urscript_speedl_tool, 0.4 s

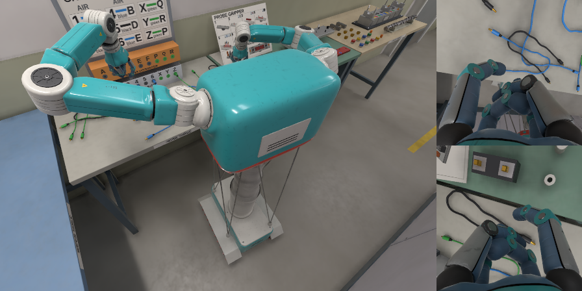R 124 628 1108, 2 91 41, -1 41 -91, 0, tips 0 16 97, 15 0 123, 0 -16 72, -15 0 123. L -365 487 748, -1 98 21, -8 -21 97, 0, tips 0 -17 97, 15 0 123, 0 16 72, -15 0 123. Base. Camera 1597, 1 78 62, 100 -1 0

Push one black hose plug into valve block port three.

speedl(in_tool([0.156, -0.044, -0.107, -0.16, -0.27, -0.62]), a=5) # right
rq_move(255) # right
set_thumb([0.000, 0.000, 0.000]) # right
set_index([0.000, 0.000, 0.000]) # right
set_middle([0.000, 0.000, 0.000]) # right
set_ring([0.000, 0.000, 0.000]) # right
speedl(in_tool([-0.107, 0.040, 0.121, -0.19, -0.20, 0.82]), a=5) # left
rq_move(255) # left
set_thumb([0.000, 0.000, 0.000]) # left
set_index([0.000, 0.000, 0.000]) # left
set_middle([0.000, 0.000, 0.000]) # left
set_ring([0.000, 0.000, 0.000]) # left
set_base([0.003, -0.001, 0.010])
